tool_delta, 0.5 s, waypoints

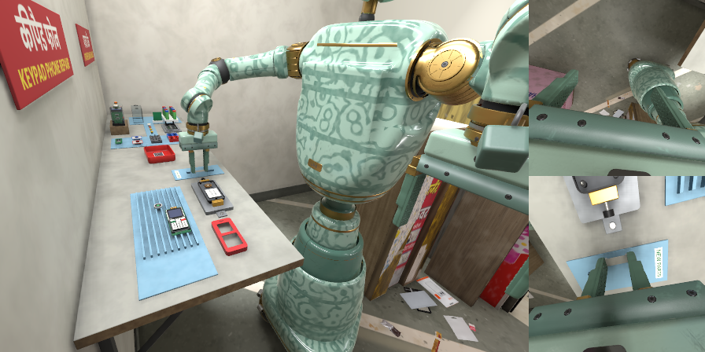R -190 346 749, 0 100 0, -89 0 -46, 31. L 228 176 220, 0 100 0, -51 0 86, 110. Base. Camera 373, 3 43 90, 100 -8 0

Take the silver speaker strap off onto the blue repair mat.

R496499505500500499493 L500500500 B500500500
